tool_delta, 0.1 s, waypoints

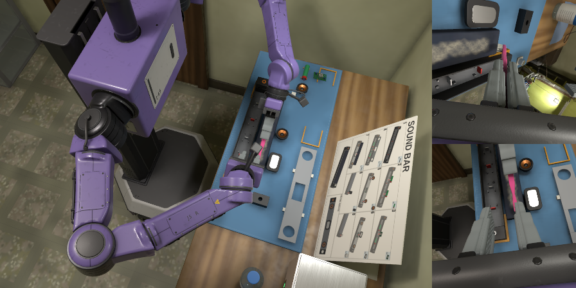R 75 965 412, 23 69 68, 95 0 -32, 30. L 133 1041 527, -24 66 -71, -21 -75 -63, 6. Base. Camera 1160, -2 90 43, 100 2 0

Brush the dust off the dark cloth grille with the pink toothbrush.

R500500500501500500500 L499493506500500499494 B500500500
